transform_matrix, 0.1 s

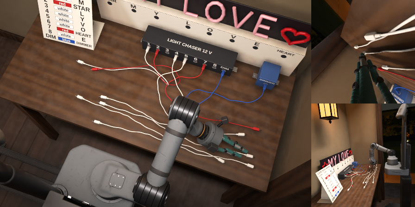R 383 -433 44, 4 -86 -50, -1 50 -87, 26. Base. Camera -74 -238 1522, 34 14 -93, 35 -94 -1
matrix: -0.999 -0.014 0.045 0.383 -0.046 0.501 -0.864 -0.433 -0.010 -0.865 -0.501 0.044; gripper: 0.026
base: 0.000 0.000 0.000

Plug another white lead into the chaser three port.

matrix: -0.999 -0.014 0.048 0.385 -0.048 0.501 -0.864 -0.456 -0.012 -0.865 -0.501 0.036
